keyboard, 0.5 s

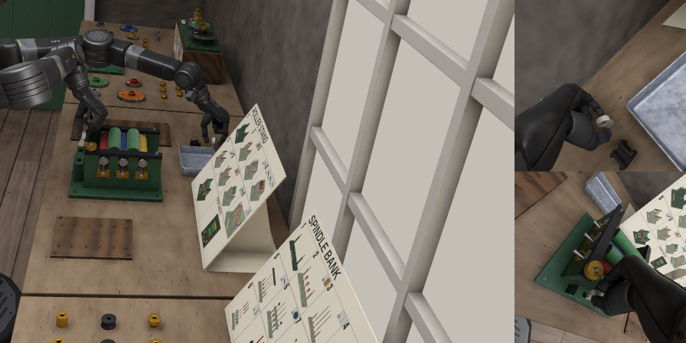R -354 807 1693, -21 95 -24, 97 23 7, 0, tips 14 35 125, 17 50 125, 6 45 63, -10 42 56, -22 42 51. L -3 885 1951, 0 100 0, -100 0 0, 14, tips 15 -26 124, 15 -67 125, 6 -44 75, -10 -40 66, -22 -39 60. Base. Camera 918, 7 45 89, 99 -15 0

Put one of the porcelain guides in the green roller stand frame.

R> d1 f4 s1 e1 j2 L> x1
